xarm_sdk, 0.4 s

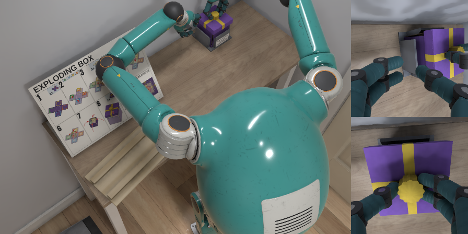R 653 -153 909, 0 -1 -100, 30 -95 1, 23, tips 0 -20 145, 12 19 146, -12 20 147. L 610 -33 919, 36 -46 -81, 12 -84 53, 15, tips 0 17 145, 12 -16 147, -12 -16 147. Base. Camera -392 416 2021, 49 -18 -85, -36 -93 0
right.set_servo_cartesian([653.1, -153.0, 909.2, 179.3, 0.3, 17.5])
right.set_gripper_position(155)
right.move_thumb(0.0, -20.4, 145.3)
right.move_index(11.5, 19.2, 146.3)
right.move_middle(-11.5, 20.2, 146.6)
left.set_servo_cartesian([610.1, -33.1, 919.1, 146.5, -14.5, 17.4])
left.set_gripper_position(104)
left.move_thumb(0.0, 16.6, 145.0)
left.move_index(11.5, -16.1, 146.7)
left.move_middle(-11.5, -15.8, 147.0)
base.move(0.0, 0.0, 0.0)

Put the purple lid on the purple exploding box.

right.set_servo_cartesian([651.8, -152.4, 901.5, 179.2, 0.2, 17.5])
right.set_gripper_position(55)
right.move_thumb(0.0, -4.4, 139.3)
right.move_index(11.5, 8.0, 142.8)
right.move_middle(-11.5, 7.1, 142.3)
left.set_servo_cartesian([610.0, -33.1, 919.2, 146.5, -14.5, 17.4])
left.set_gripper_position(108)
left.move_thumb(0.0, 16.7, 145.0)
left.move_middle(-11.5, -15.7, 147.0)
